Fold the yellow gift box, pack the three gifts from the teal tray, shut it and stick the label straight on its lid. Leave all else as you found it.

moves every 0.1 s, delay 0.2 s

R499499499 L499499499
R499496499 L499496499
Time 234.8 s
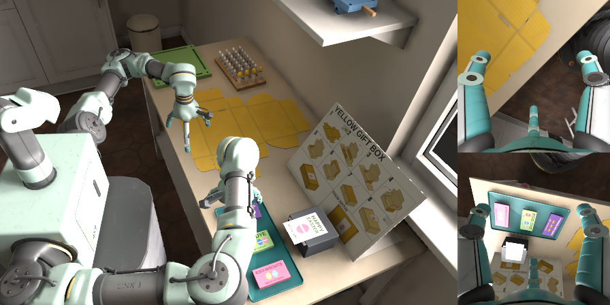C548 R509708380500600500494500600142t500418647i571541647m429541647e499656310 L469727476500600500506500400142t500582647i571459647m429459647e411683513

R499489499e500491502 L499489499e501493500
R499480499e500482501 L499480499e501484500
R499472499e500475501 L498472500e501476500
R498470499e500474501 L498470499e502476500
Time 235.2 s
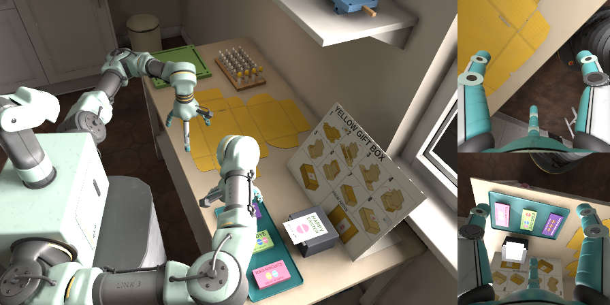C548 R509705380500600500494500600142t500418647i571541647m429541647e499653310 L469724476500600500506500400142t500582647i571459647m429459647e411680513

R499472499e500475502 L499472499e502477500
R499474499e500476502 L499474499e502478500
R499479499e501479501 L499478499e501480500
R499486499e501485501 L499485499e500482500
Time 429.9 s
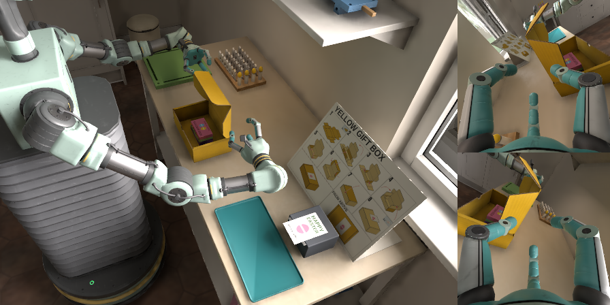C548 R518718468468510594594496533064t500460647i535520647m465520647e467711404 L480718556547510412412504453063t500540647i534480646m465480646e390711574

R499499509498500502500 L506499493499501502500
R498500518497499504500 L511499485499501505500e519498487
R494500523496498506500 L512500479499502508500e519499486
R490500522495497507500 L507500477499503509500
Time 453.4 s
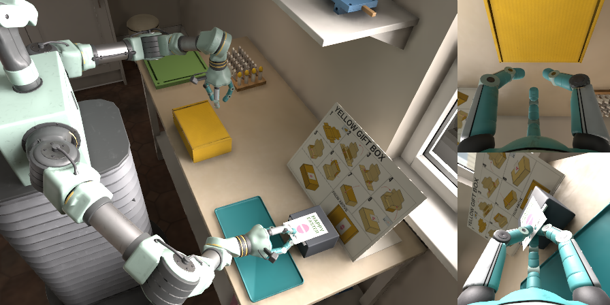C548 R552742384591521536481598493003t500491648i508505648m491505648e475678322 L495715505500600500419500559035t500526647i522487646m478487647e434677534

Rt500512493i486491490m513492491
Rt500520488i478487482m521487483
Rt500523486i474485478m525485479
Rt500522486
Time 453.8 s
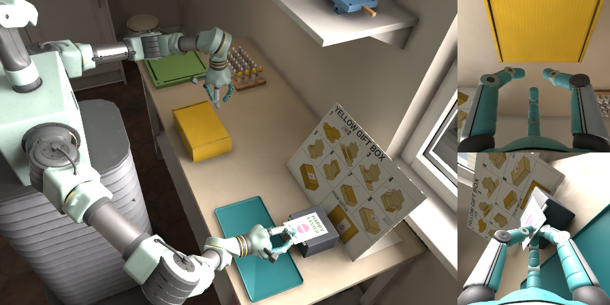C548 R552742384591520536481598493000t500492647i506504647m494504646e475678322 L495715505500600500419500559035t500526647i522487646m478487647e434677534

hold
hold
hold
hold
R495498500e502496501
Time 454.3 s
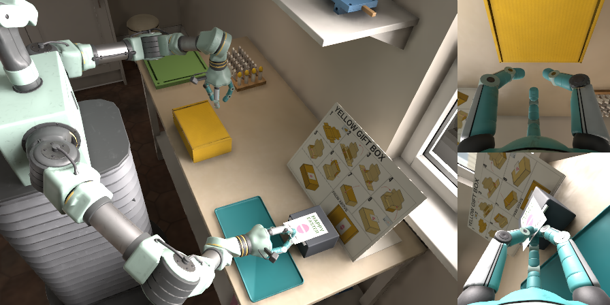C548 R552742384591520536481598493000t500493646i505504646m495504646e475678322 L495715505500600500419500559035t500526647i522487646m478487647e434677534

R493497499
R490496498
R488495497
R488492496501500497500
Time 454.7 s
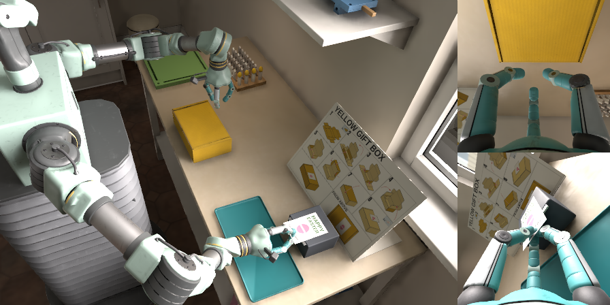C548 R552742384591520536481598493000t500493646i505504646m495504646e475677322 L496715506500600500419500559035t500526647i522487646m478487647e434677534

R492490497501500495500
R496493499501500495500
hold
R499497501
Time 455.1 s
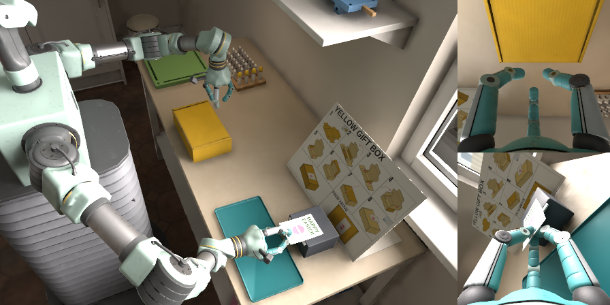C548 R548740382592517536484599494000t500493646i505503646m495504645e473677319 L495714505500600500419500559035t500526647i522487646m478487647e434677534

hold
hold
R499498500
hold
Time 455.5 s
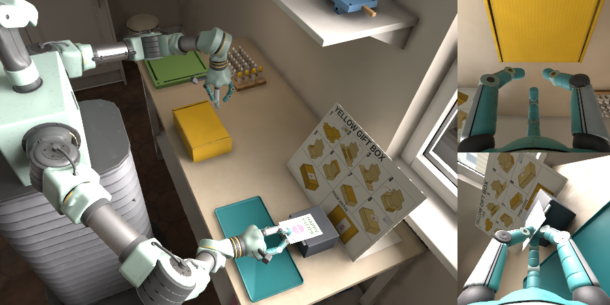C548 R548739383592515536486599494000t500493646i505503646m495504645e473677319 L495715505500600500419500559035t500526647i522487646m478487647e434677534

R499491501501500498500
R499478501503500493500
R499472501503500491500
R498476502502500493500
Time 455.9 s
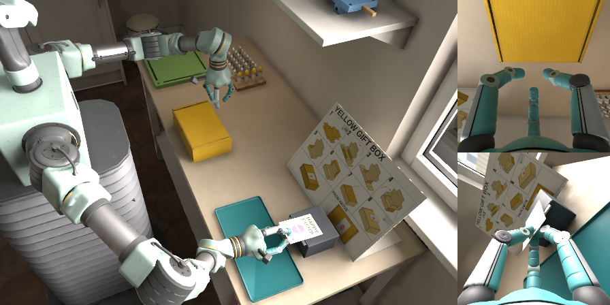C548 R549738383592514536487599495000t500493646i505503646m495504645e472677319 L495715505500600500419500559035t500526647i522487646m478487647e434677534

R495485507501500496500
R491491514501499498500
R485494524
R480495532e511506514
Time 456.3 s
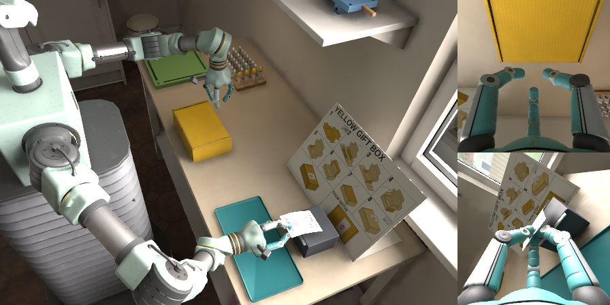C548 R548730384593505536495600498000t500493646i505503646m495504645e472677318 L495715505500600500419500559035t500526647i522487646m478487647e434677534

R476496539
R473496545
R469496550500499499500
R467497554e516523531
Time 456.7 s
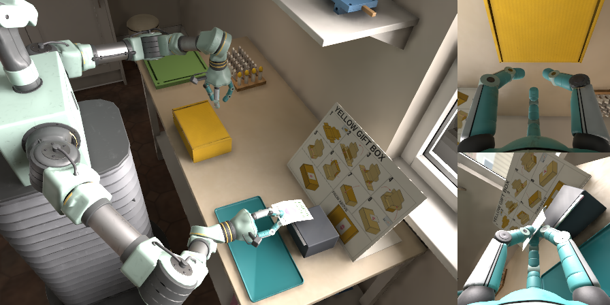C548 R540729396593505537495600498000t500493646i505503646m495504645e475680323 L495715505500600500419500559035t500526647i522487646m478487647e434677534

R465497557e517526538
R464497559e516530543
R464498558e513532545
R464498557500499500500
